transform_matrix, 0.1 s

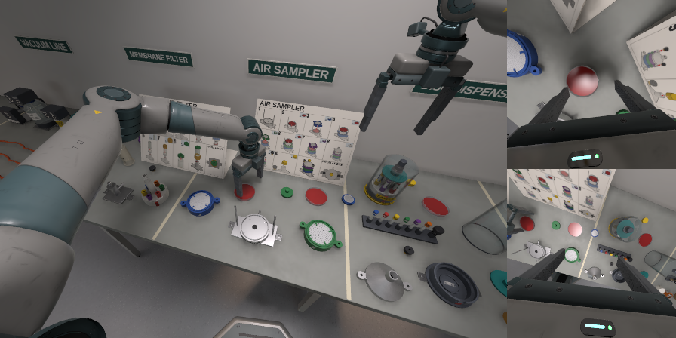R 605 -302 368, 0 0 -100, 0 -100 0, 128. L 640 75 46, 0 0 -100, 83 -55 0, 112. Base. Camera 137 7 672, 68 7 -73, 11 -99 0
right matrix: 1.000 0.000 -0.002 0.605 0.000 -1.000 0.001 -0.302 -0.002 -0.001 -1.000 0.368; gripper: 0.128
left matrix: 0.552 0.834 0.001 0.640 0.834 -0.552 -0.002 0.075 -0.001 0.001 -1.000 0.046; gripper: 0.112
base: 0.000 0.000 0.000

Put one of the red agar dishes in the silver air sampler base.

right matrix: 1.000 0.000 -0.001 0.605 0.000 -1.000 0.001 -0.302 -0.001 -0.001 -1.000 0.369
left matrix: 0.558 0.830 -0.003 0.626 0.830 -0.558 0.000 0.097 -0.002 -0.003 -1.000 0.030
